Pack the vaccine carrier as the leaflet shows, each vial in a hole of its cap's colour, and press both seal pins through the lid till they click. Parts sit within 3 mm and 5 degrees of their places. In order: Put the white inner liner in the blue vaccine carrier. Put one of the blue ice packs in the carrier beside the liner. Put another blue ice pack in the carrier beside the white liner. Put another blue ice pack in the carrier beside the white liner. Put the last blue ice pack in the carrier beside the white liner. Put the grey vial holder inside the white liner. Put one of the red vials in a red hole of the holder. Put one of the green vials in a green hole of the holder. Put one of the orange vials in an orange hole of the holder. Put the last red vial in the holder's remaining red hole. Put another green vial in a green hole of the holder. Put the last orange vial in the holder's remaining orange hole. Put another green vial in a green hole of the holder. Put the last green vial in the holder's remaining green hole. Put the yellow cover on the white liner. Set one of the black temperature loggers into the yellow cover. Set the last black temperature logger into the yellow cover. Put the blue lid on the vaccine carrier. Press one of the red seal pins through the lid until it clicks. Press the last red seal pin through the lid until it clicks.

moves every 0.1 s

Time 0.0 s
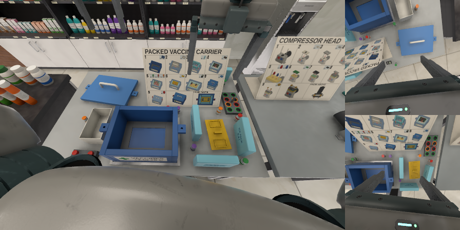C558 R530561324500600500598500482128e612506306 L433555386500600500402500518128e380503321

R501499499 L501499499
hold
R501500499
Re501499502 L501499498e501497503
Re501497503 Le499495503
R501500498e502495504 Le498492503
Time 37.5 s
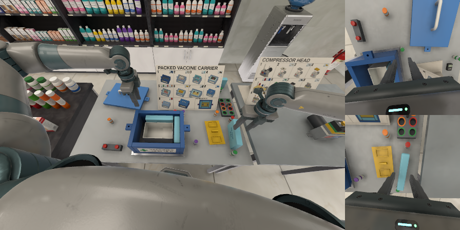C558 R591645316500600500599500485052e657557266 L449633354500600500503500600039e369551327

R500521499
R500523498
R500521498
R500515499
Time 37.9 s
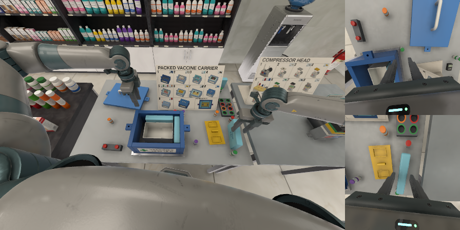C558 R591651316500600499599500485052e656560267 L449633354500600500503500600039e369551327

hold
R500503499
R500500499501500500460
R500499499500500500460
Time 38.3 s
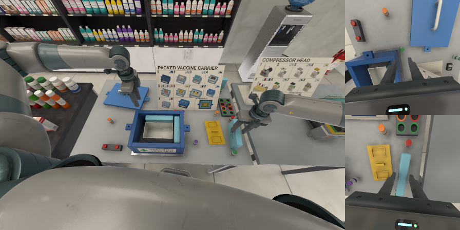C558 R591654316500600499599500485034e656561267 L449633354500600500503500600039e369551327

R500499499500500500466
hold
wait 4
R500487499
R498473499
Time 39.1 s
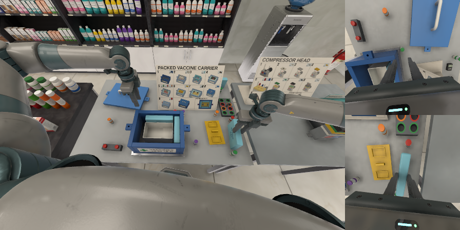C558 R592653316500600499599500485032e656561267 L449633354500600500503500600039e369551327

R492452498501501500500
R482436496501503500500e498470508
R463433494500512500500
R445439491500521500500
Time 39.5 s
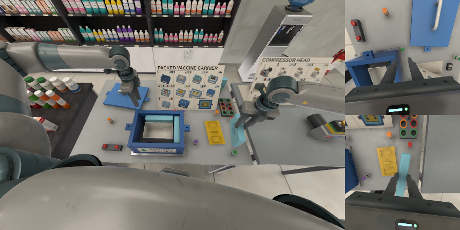C558 R585635315500600500598500478032e656554268 L449633354500600500503500600039e369551327

R430450490500528500500
R421459488500531500500
R417465487500532500500e447482574
R415469486500532500500e440480575
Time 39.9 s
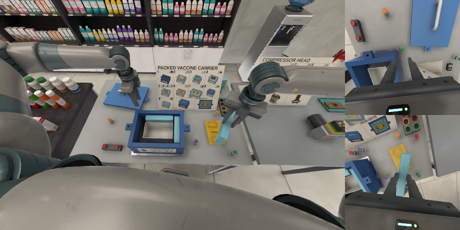C558 R565623313500600500587500451032e645548287 L449633354500600500503500600039e369551327

R413473485500532501500e429482574
R412475486500532501500e423482570
R411479485500532501500e413484566
R411482485500532501500e407485559
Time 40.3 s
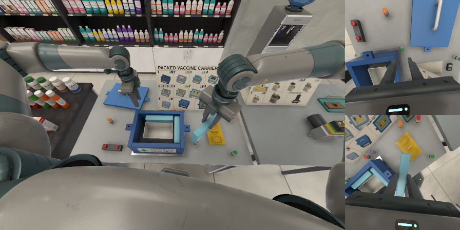C558 R538616309500600500566500425032e622542310 L449634354500600500503500600039e369551327

R410485485500533501500e404484551
R410488485500533501500
R410491485500532501500
R410494485500532501500
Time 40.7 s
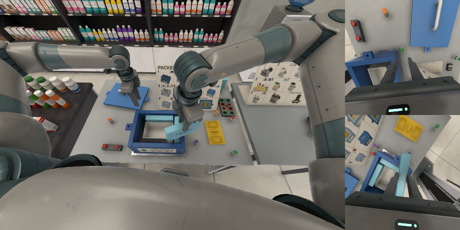C558 R507612305500600500532499405032e592537325 L449633354500600500503500600039e370551327

R412497485501531501500
R418500486501530501500
R436508489501523501500
R458515492500515501500
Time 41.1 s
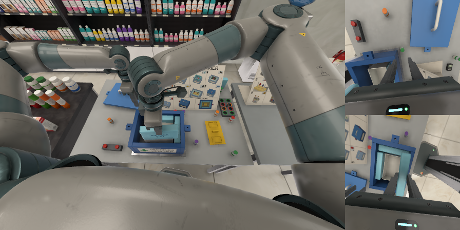C558 R483613301501600500502500400032e564536331 L449633354500600500503500600039e370551327

R478515495500508501500
hold
hold
hold
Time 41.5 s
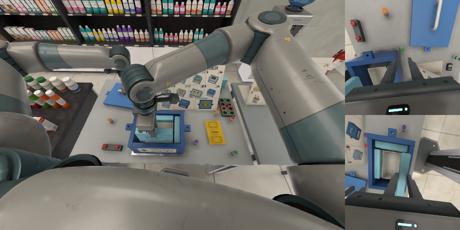C558 R479617300500600500497500400032e557539331 L449633354500600500503500600039e370551327

hold
hold
R501503499
R501509499
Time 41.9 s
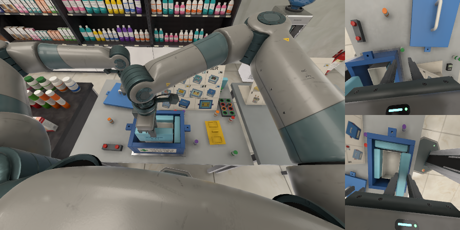C558 R479617300500600500497500400032e557539331 L449633354500600500503500600039e370551327

R501520499500500499500
R501530499e495518501
R501540499e495526501
R501545499e497529501 Le502501501
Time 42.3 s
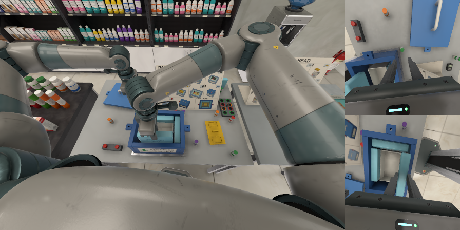C558 R479627301501600500497500400032e556545331 L449633354500600500503500600039e370551327

R501542498e498529500
R501535498e499526500
R501526498e500518500
R501519498
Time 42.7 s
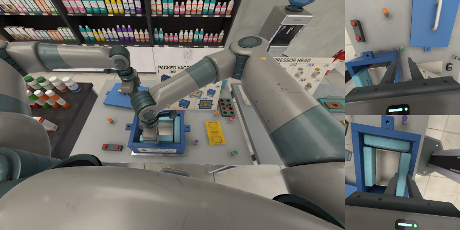C558 R479638300501600500497500400032e555553331 L449633354500600500503500600039e370551327

R501511499
hold
hold
hold
hold
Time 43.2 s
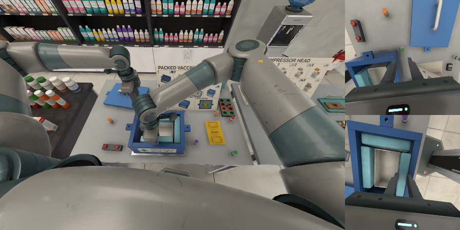C558 R479641301501600500497500400032e555555331 L449633354500600500503500600039e370551327

hold
hold
R502498498
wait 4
R501499499500500500510
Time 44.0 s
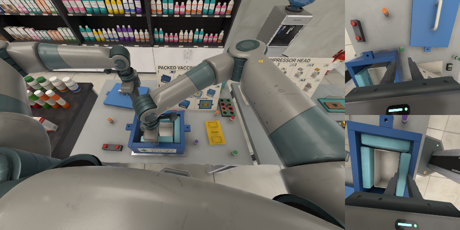C558 R479641300501600500497500400032e555555331 L449633354500600500503500600039e370551327

R501499499500500500508
hold
hold
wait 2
R501492498
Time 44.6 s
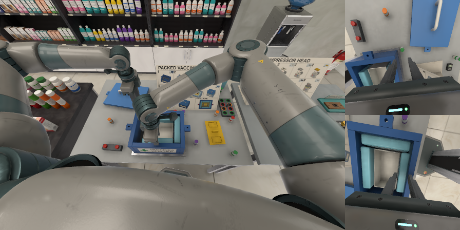C558 R479641301501600500497500400040e555555331 L449634354500600500503500600039e370551327

R501484498
R501478499
R500477499
R500483499
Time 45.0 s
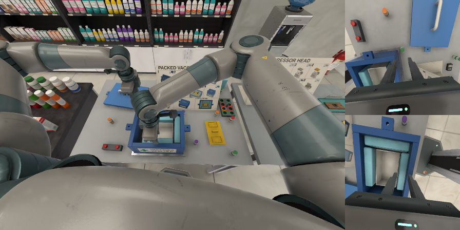C558 R479637300501600500497500400040e556552332 L449634354500600500503500600039e370551327

R500490499500500500512
hold
hold
hold
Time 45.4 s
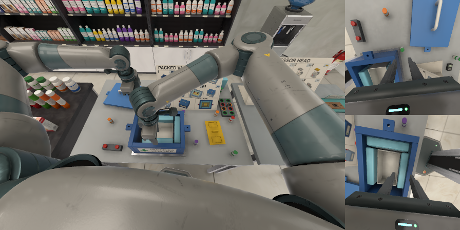C558 R479634301501600500497500400052e556550332 L449633354500600500503500600039e370551327

hold
hold
B503501504
B513504514
B526509527
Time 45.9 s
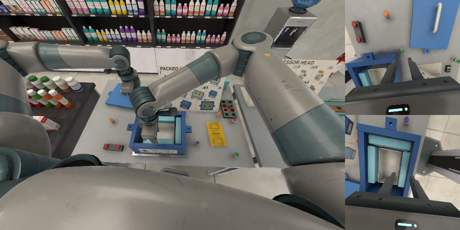C558 R479634301501600500497500400052e555550333 L449633354500600500503500600039e370551329

R500501502 B536513537
B540515542
B539514541
B531511533
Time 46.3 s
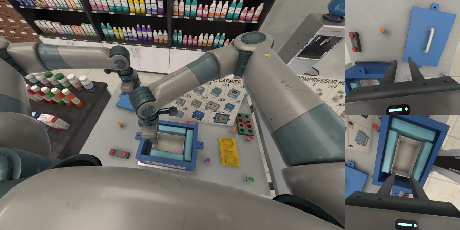C558 R479634300501600499497499400052e558550327 L449634353500600499503501600039e372551325

B518506520
hold
R503497495501500501500
hold
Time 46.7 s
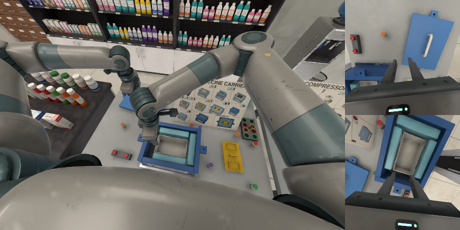C558 R479634300500600500497500400052e555550332 L449633353500600500503500600039e370551328

hold
hold
hold
hold
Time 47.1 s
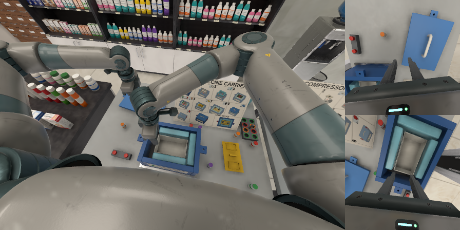C558 R479634300500600500497500400052e556550331 L449634354500600500503500600039e370551327

hold
hold
hold
hold
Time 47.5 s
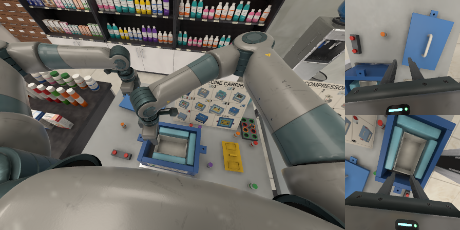C558 R479634301500600500497500400052e556550332 L449633354500600500503500600039e370551327

R511496505
R523492512500501500500
R542486522
R557481531500502500500
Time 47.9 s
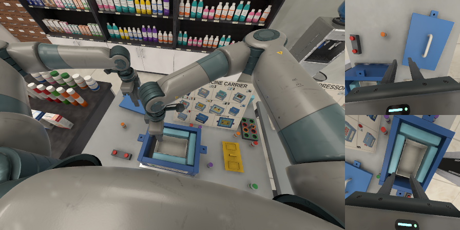C558 R487631305500600500497500400052e563549332 L449634354500600500503500600039e371551327

R569477538500502500500
R574475541500502500500
R576475542500502500500
R577475542500503500500e585480470
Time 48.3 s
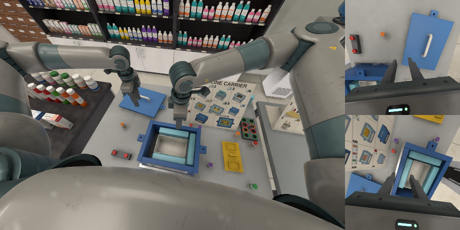C558 R509624318500600500494500400052e589543327 L449633354500600500503500600039e370551327

R577475542
R578474542500503499500
R578474542
R578474542501503499500
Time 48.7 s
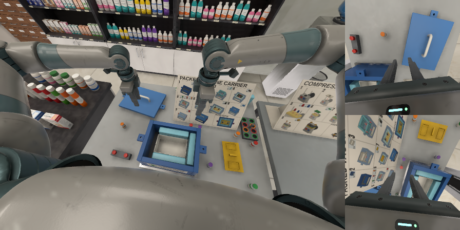C558 R533616331500600499492499400052e613537316 L449633354500600500503500600039e370551327

R577474543
R577474543501503500500e546490463
R578474543
R578475543500503500500
